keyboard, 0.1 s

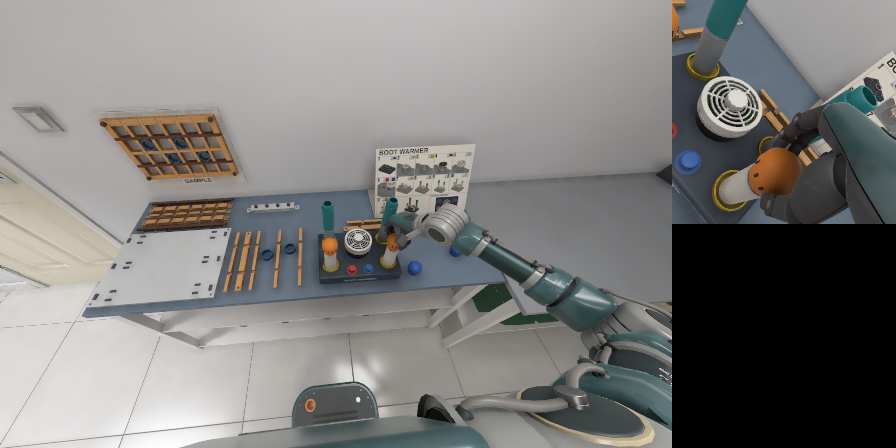R 188 588 404, 0 100 2, -42 -2 91, 41, tips 15 18 124, 25 74 125, 6 74 125, -10 42 56, -22 41 51. Base. Camera 788, 0 78 62, 100 0 0

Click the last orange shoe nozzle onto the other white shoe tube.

> f3 w1 x15
